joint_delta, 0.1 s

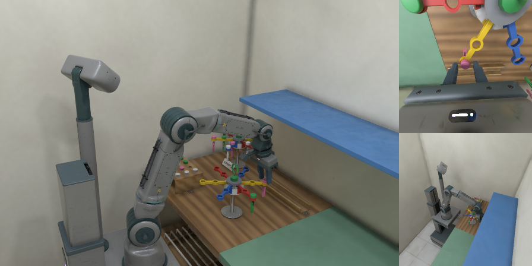R joints 14 13 17 97 -4 57 -2, 573 1 166, 22 2 -98, -10 100 0, 34. Torso joints 377. Base. Camera -287 -1035 934, 43 81 -40, 89 -46 3

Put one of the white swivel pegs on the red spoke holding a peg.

R499492502484503524495500 B500500500
